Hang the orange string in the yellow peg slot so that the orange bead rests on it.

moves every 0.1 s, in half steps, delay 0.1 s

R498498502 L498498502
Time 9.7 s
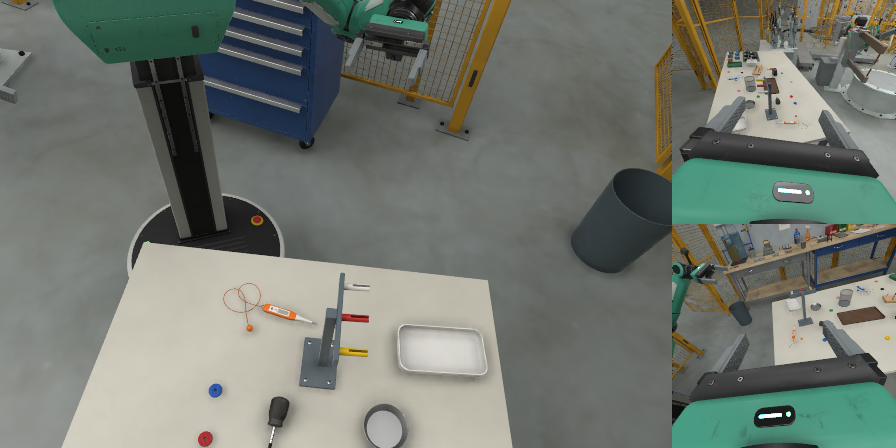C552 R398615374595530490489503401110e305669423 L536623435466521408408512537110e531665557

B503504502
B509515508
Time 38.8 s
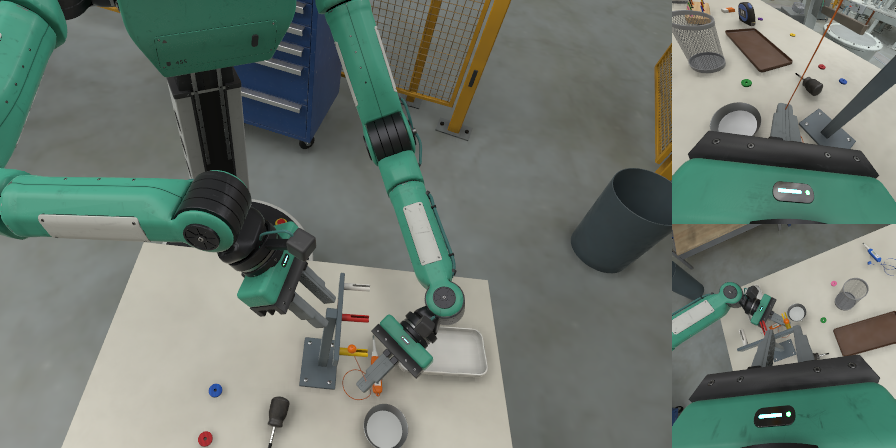C552 R516645325563576483473500404028e391622354 L536707320431539439433500575000e549667443

L484502500
L488502500
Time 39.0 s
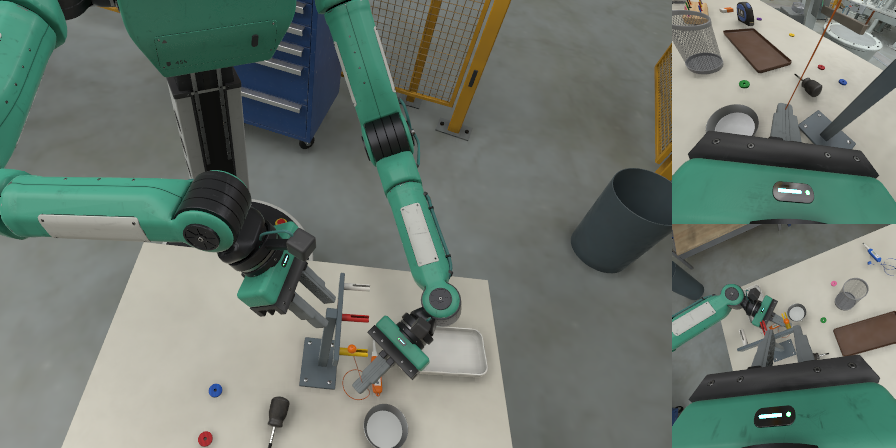C552 R516645325563576483473500404028e391622354 L534707319432539438433500574000e549667442

L492502501500500500540
hold
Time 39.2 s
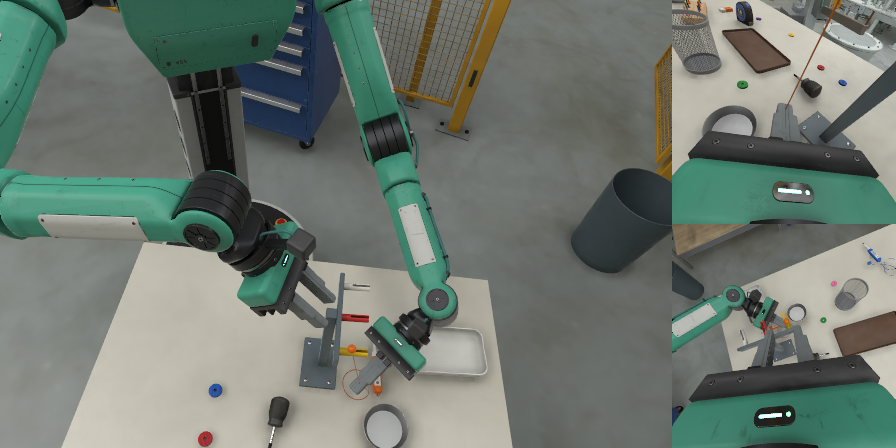C552 R516645325563576483473500404028e391622354 L533707319432539438433500574000e548668442

hold
hold
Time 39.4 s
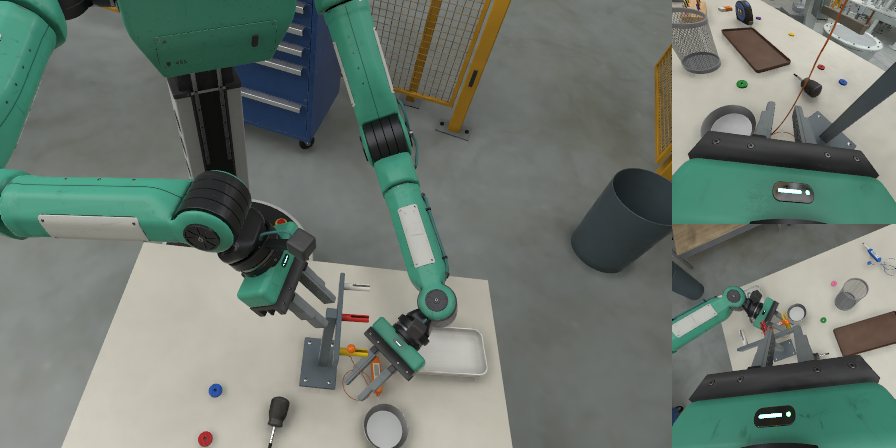C552 R516645325563576483473500404028e391622354 L533708319432539438433500574037e548668442

hold
L498496502
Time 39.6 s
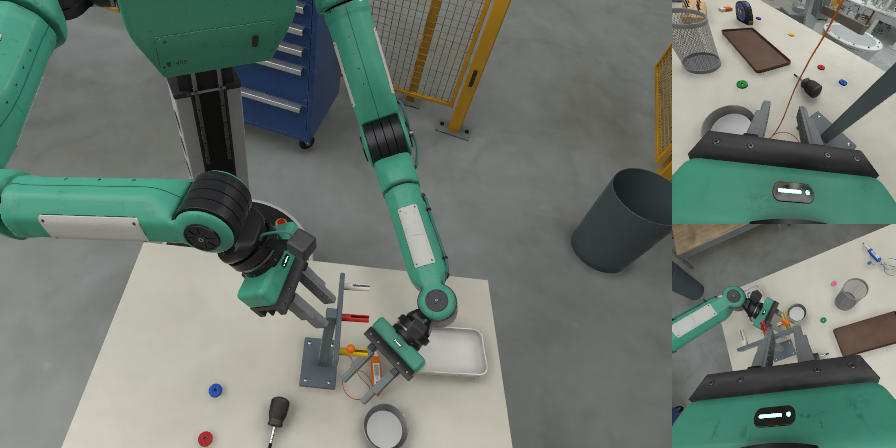C552 R516645325563576483473500404028e391622354 L533708319431539438433500574040e548668442

hold
hold
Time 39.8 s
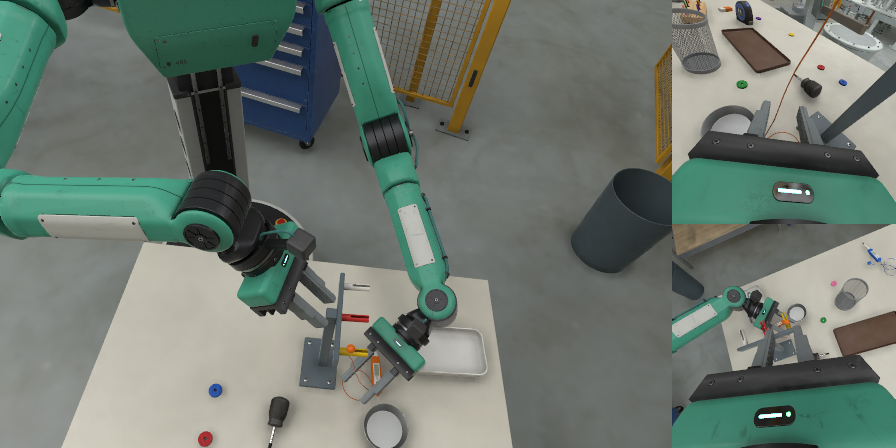C552 R516645325563576483473500404028e391622354 L533708319432539438433500574040e548668442

hold
hold
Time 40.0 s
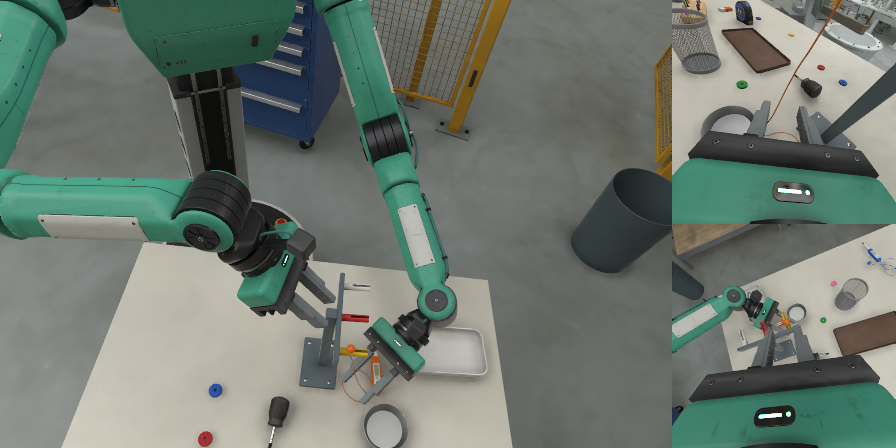C552 R516645325563576483473500404028e391622354 L533708319432539438433500574040e548668442

hold
hold
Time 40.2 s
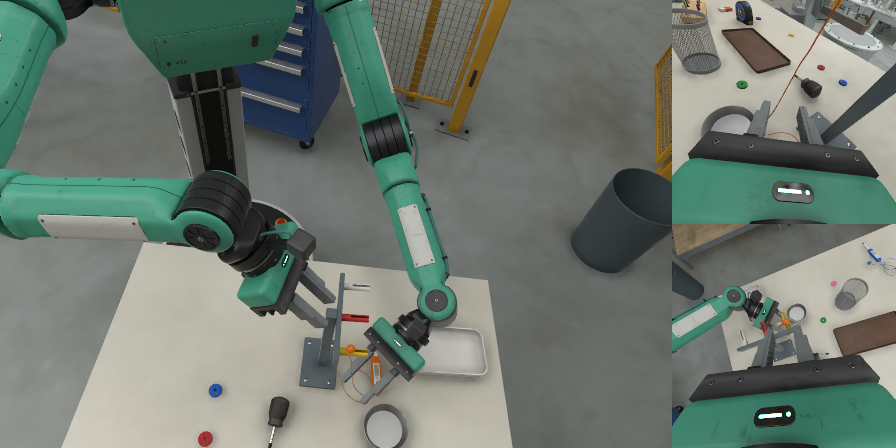C552 R516645325563576483473500404028e391622354 L533708319431539438433500574040e548668442

hold
L510492511
L523486519
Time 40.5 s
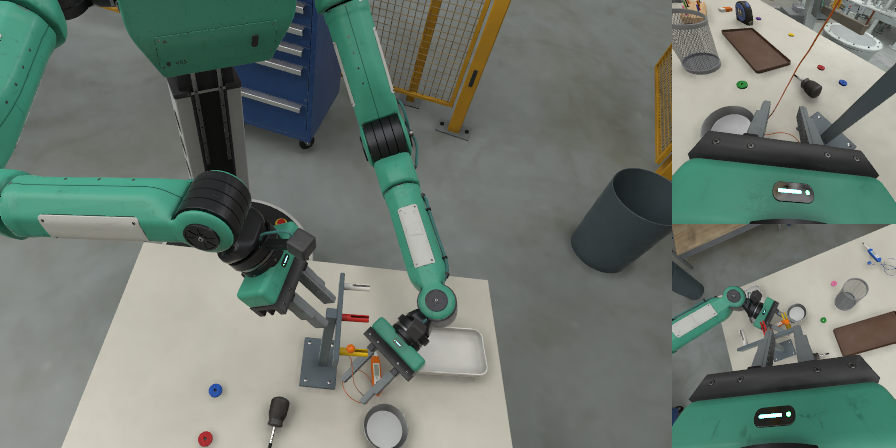C552 R516645325563576483473500404028e391622354 L533708319431539438433500574040e548668442

L537478529e531500522
L546474538
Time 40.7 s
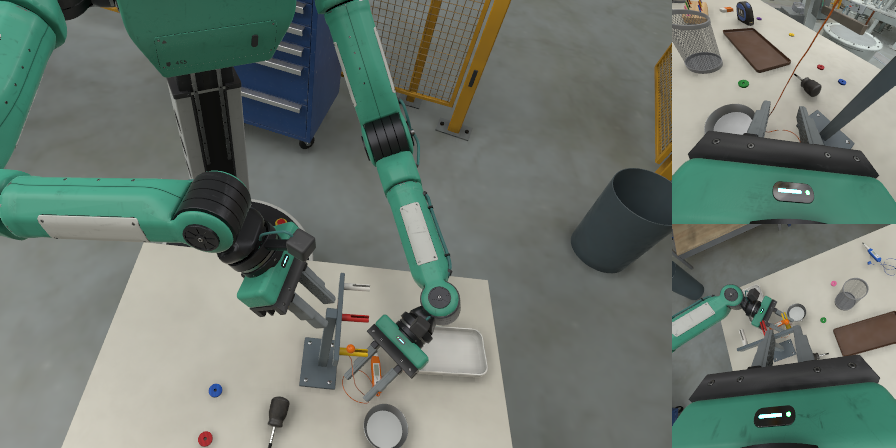C552 R516645325563576483473500404028e391622354 L535706320432539438433500574040e549668444

L553470543
L555466545500500500500
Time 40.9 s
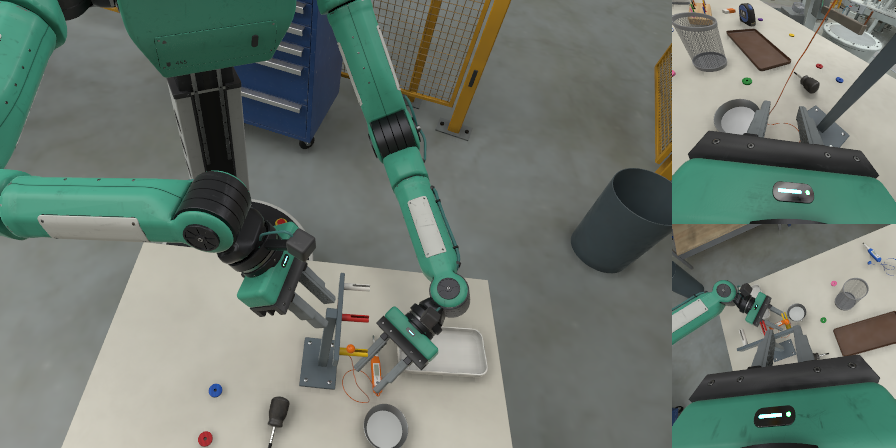C552 R516645325563576483473500404028e391622354 L540704324432539438433500574040e554669448

L548470541
L540476537
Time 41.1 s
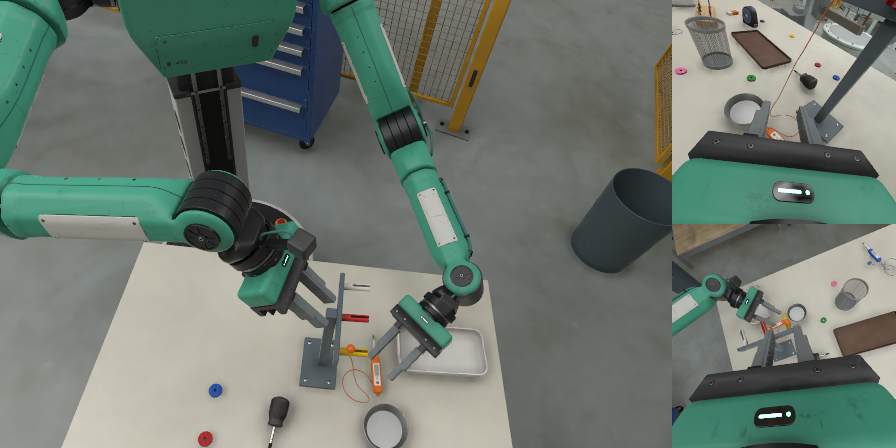C552 R516645325563576483473500404028e391622354 L546700329432539438433500574040e558670453

L532480528
L523486521
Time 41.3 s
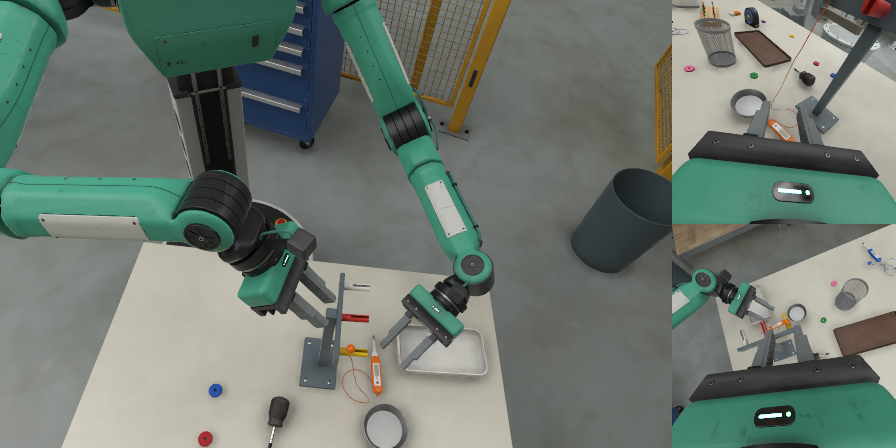C552 R516645325563576483473500404028e391622354 L551698333432539438433500574040e561670456

L510492513
hold
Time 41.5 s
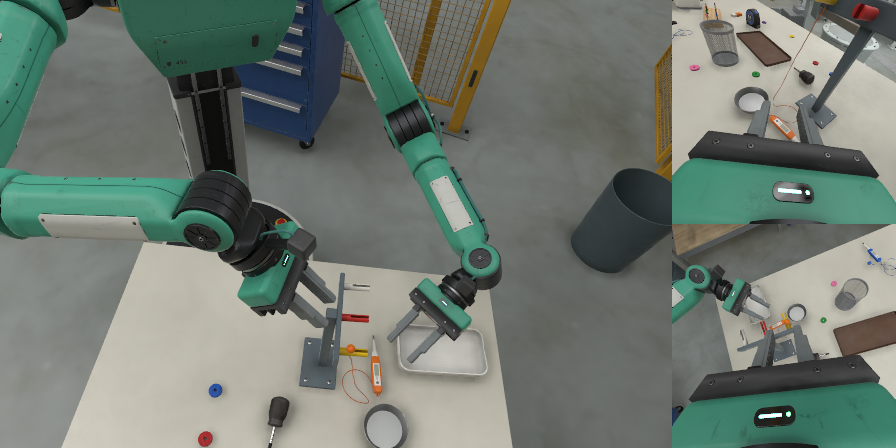C552 R516645325563576483473500404028e391622354 L554697335432539438433500574040e563670458

hold
hold
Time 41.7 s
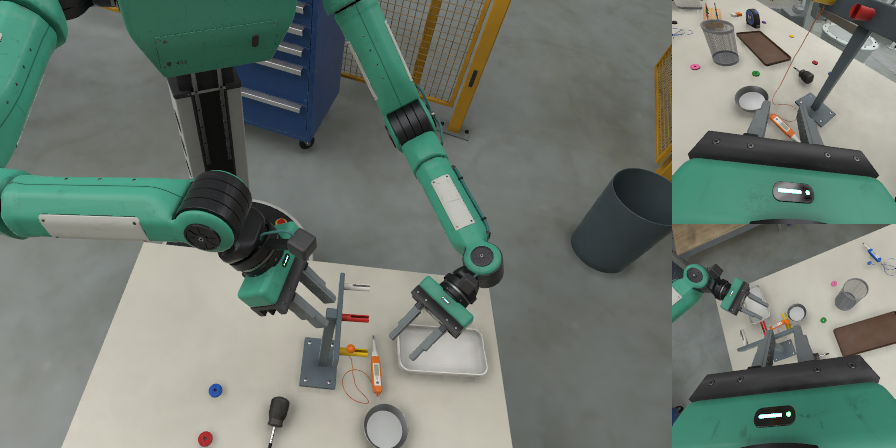C552 R516645325563576483473500404028e391622354 L554696335432539438433500574040e563670458

hold
hold
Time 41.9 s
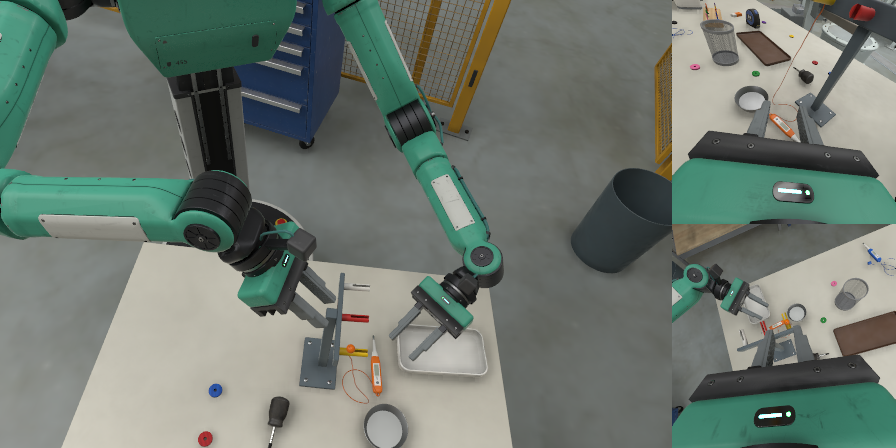C552 R516645325563576483473500404028e391622354 L554696335432539438433500574040e563670458

hold
hold
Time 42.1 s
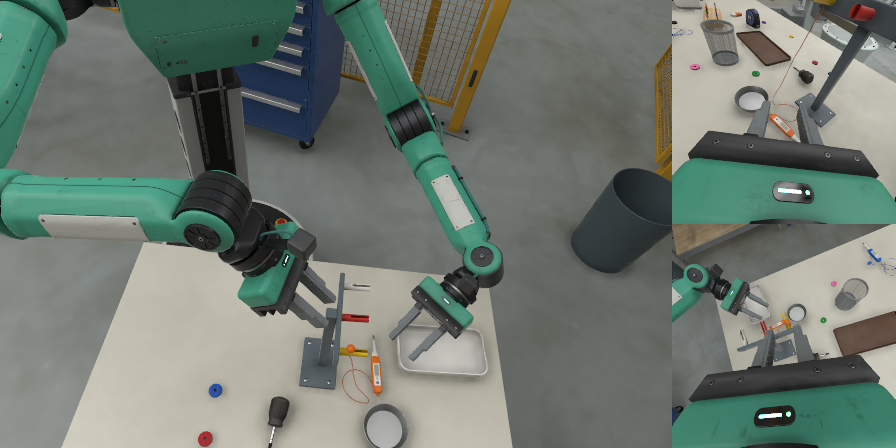C552 R516645325563576483473500404028e391622354 L554696335432539438433500574040e563670458

hold
hold
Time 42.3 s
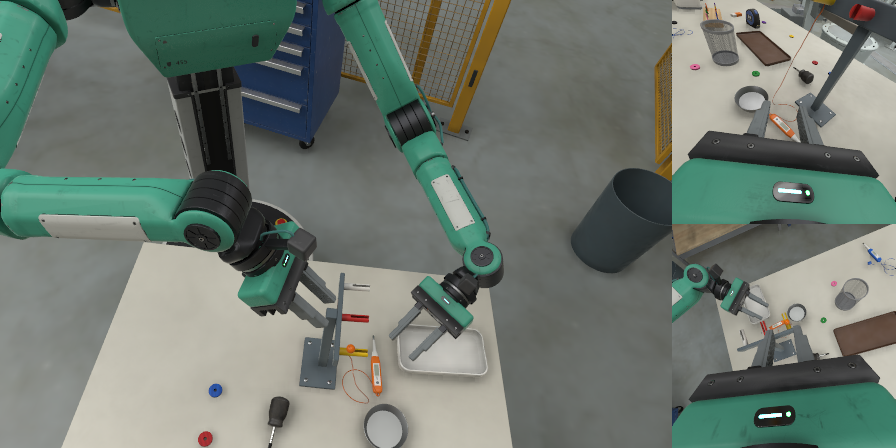C552 R516645325563576483473500404028e391622354 L554696335432539438433500574040e563670458

done
